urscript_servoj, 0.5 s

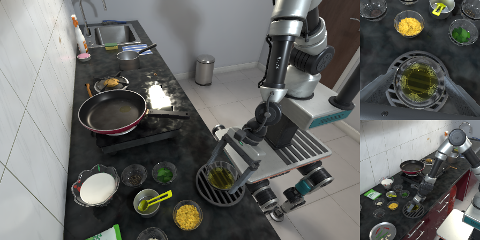R joints -8 38 26 125 -106 24 -62, 475 213 60, 44 6 -90, 15 -99 0, 114. Torso joints 264. Camera 753 521 664, -26 -69 -67, -94 34 2
servoj([-0.1351, 0.6564, 0.4485, 2.1865, -1.8446, 0.4119, -1.0791])
rq_move(27)
set_torso([0.264])

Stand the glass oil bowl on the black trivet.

servoj([-0.1335, 0.6603, 0.4494, 2.1859, -1.8540, 0.4131, -1.0713])
rq_move(0)
